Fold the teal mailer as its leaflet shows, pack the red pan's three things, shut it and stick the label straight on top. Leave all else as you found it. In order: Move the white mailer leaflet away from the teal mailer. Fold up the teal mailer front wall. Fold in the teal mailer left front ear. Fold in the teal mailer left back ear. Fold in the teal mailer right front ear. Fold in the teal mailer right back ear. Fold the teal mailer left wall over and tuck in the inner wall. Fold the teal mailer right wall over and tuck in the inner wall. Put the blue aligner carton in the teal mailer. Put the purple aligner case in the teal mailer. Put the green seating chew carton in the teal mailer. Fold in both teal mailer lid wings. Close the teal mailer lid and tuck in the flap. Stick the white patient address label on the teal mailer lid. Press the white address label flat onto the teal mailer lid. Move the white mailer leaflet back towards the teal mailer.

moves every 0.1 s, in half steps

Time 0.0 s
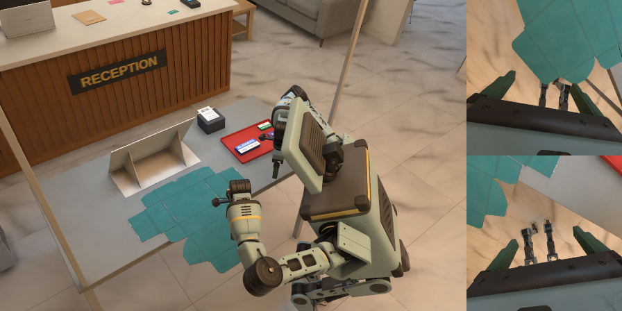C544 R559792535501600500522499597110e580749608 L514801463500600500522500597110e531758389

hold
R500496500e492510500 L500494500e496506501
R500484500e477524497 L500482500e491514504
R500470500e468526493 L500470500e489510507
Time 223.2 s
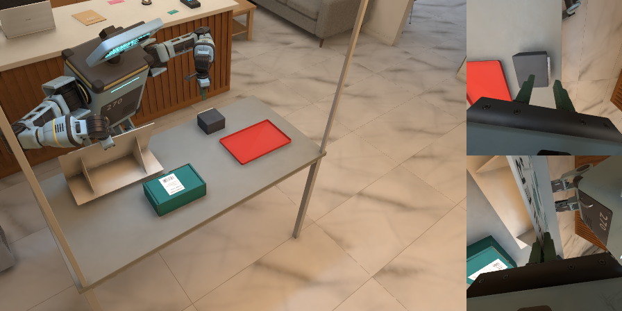C544 R377776554493585553450451572002e303742517 L470794666500600500468500595039e467745744

R562498535500494500500
R564500534502494499500
R566498533502496499500
R567498531501496502500e574478504
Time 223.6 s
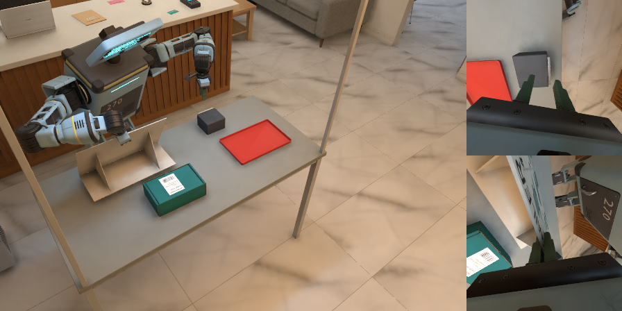C544 R391776561491584553447451570002e318739515 L470794666500600500468500595039e467745744

R566498530e573478507
R566498530500498500500
R568500529 L500500500
R565500526
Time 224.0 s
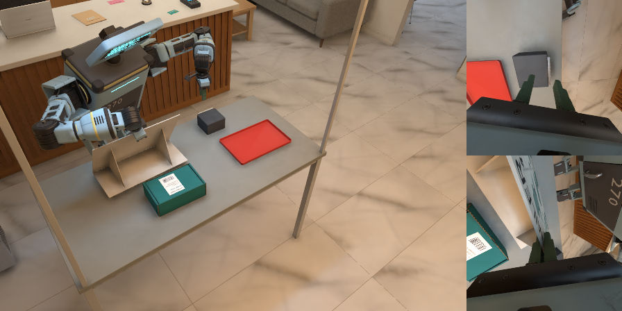C544 R405776567490585552447451569002e335735517 L470794666500600500468500595039e467745744

R563504522500502500500
R561506521
R557506519
R541514514
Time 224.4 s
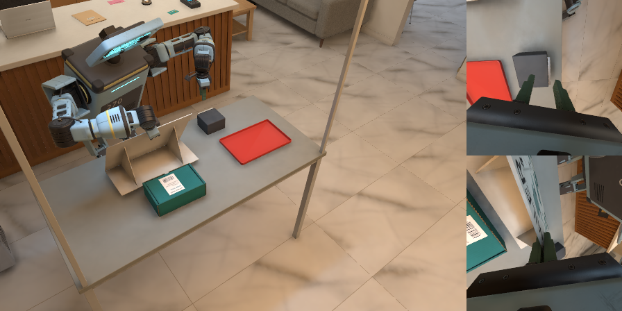C544 R418777572491585552447451569002e348735521 L470794666500600500468500595039e467745744

R522520506
R508522501501502502500
R502518499
R498510501
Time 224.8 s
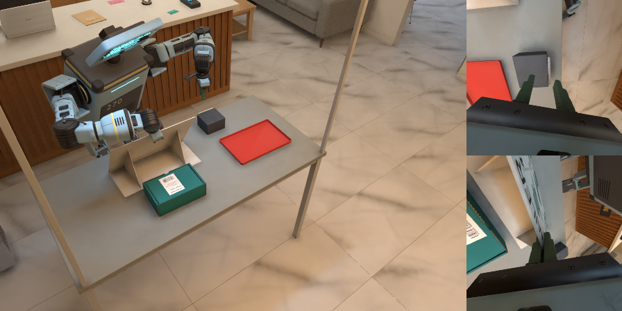C544 R420782572491584553448451570002e351738521 L470794666500600500468500595039e467745744

hold
hold
hold
R499500498500500500512
hold
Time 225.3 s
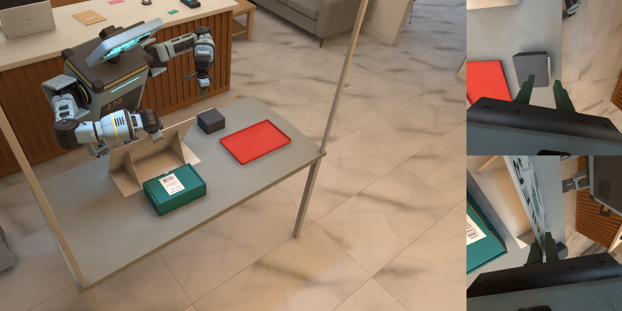C544 R420782572491584553448451570007e351738521 L470794666500600500468500595039e467745744

R500500500
hold
R500500500500500500515
hold
